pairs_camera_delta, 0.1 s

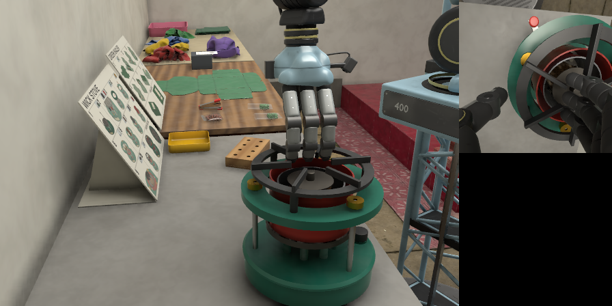R 134 -21 835, 4 96 26, 9 26 -96, 81, tips 0 -54 176, 30 52 178, 0 51 178, -30 52 178. Base. Camera 540, -3 -92 -39

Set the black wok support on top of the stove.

position x=-1 y=-23 z=-10 rotation rx=+0.0 ry=+0.0 rz=+0.0 grip=+12 thumb thumb_x=+0 thumb_y=-7 thumb_z=+0 index index_x=+0 index_y=+7 index_z=+0 middle middle_x=+0 middle_y=+8 middle_z=+0 ring ring_x=+0 ring_y=+7 ring_z=+0 | base forward=+0 left=+0 turn_left=+0.0
